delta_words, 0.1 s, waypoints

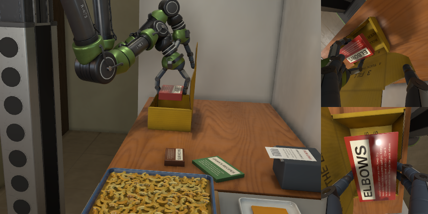R 56 292 1324, 0 100 0, -99 0 11, 84, tips 0 -50 145, 12 51 147, -12 51 147. L 98 196 1434, 6 94 -35, 70 21 68, 126, tips 0 75 146, 12 -74 147, -12 -74 146. Base. Camera 419, 1 26 96, 100 -3 0

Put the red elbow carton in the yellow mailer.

R right 1 down 54 tipaway 0 close 14t500511501i500490500m500489500 L right 0 tipaway 0t500499500i500500500m500500500 B499500500
